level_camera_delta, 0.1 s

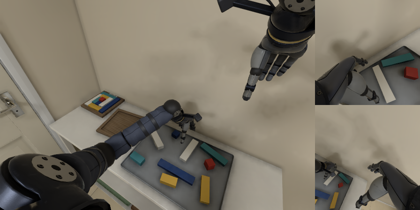R 231 189 311, 0 100 0, 60 0 80, 96, tips 15 -12 123, 21 106 124, 4 106 125, -13 107 122, -28 104 102. L 151 585 481, 11 97 -22, -58 -12 -81, 96, tips 15 12 123, 24 -105 124, 6 -106 125, -10 -40 66, -21 -39 60. Base. Camera 1491, 0 63 77, 100 0 0

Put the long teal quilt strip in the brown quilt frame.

R500500500 L551498482509510502500t500500500i500500500m500500500r500500500l500500500 B500500500
